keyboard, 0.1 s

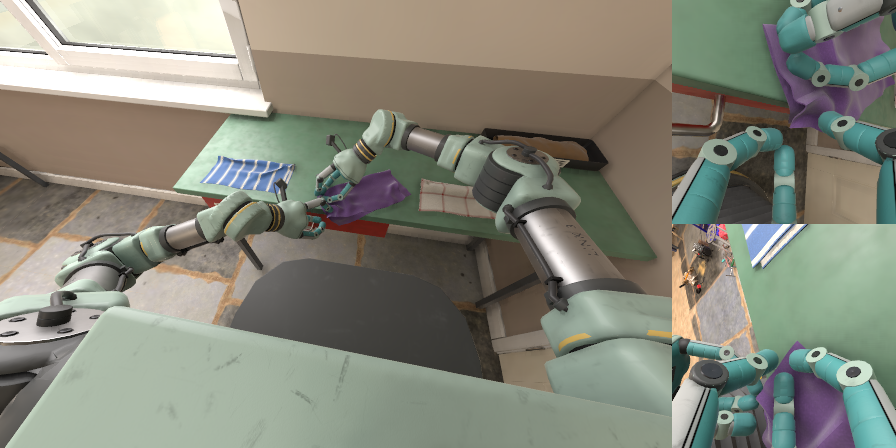R -38 484 428, -67 71 -22, 67 71 22, 12, tips 0 -14 147, 12 7 147, -12 7 147. L -43 506 348, 59 68 43, 55 -73 40, 24, tips 0 40 147, 8 -5 146, -9 -5 147. Base. Head 10 56. Camera 1243, 0 83 56, 100 0 0

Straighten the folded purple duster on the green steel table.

R> z3 L> z5 thumb 0 3 0
